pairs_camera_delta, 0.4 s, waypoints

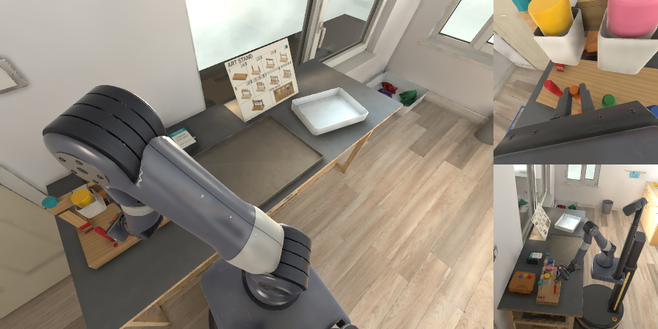R -413 176 681, -72 16 68, 36 -75 56, 17. Base. Camera 784, 0 -60 -80

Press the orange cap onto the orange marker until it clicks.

position x=+1 y=+4 z=+6 rotation rx=+0.0 ry=+0.3 rz=+0.1 grip=-9 | base forward=+0 left=+0 turn_left=+0.0
